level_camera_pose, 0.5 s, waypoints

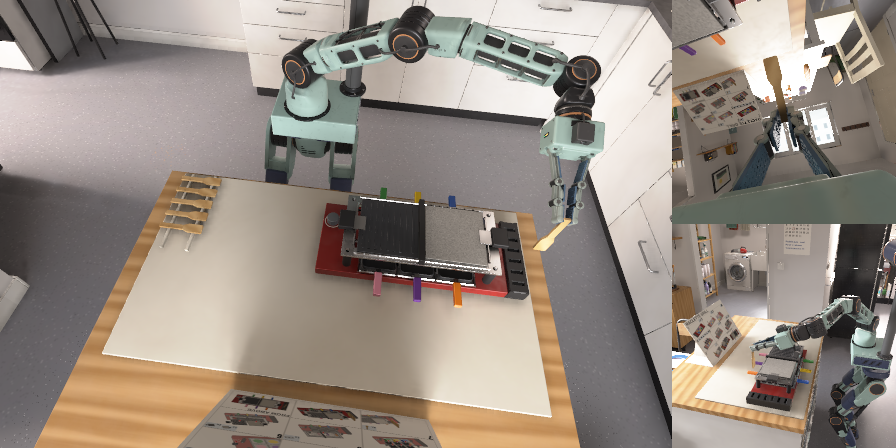R 462 585 444, -14 45 -88, 99 1 -16, 13. Base. Camera 892, 3 82 57, 100 -4 0
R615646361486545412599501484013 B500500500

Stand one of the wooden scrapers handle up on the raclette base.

R619677360488542410599501487006
